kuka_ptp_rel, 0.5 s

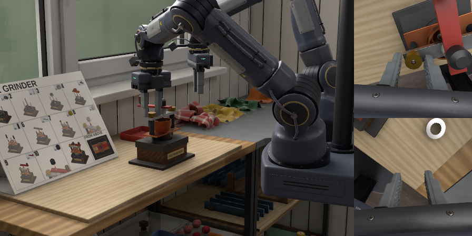R joints -43 29 -36 96 -4 63 156, 454 -139 210, 0 0 -100, 59 -81 0, 33. L joints 6 43 38 85 -45 75 -169, 511 100 175, 0 0 -100, -54 -84 0, 33. Torso joints 507. Base. Camera -208 1578 520, 39 -90 -22, -92 -40 0

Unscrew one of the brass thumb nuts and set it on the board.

L: PTP_REL {A1 -0.73, A2 -0.25, A3 -1.16, A4 -0.14, A5 0.78, A6 -0.28, A7 4.10}
L: GRIP(0.3)
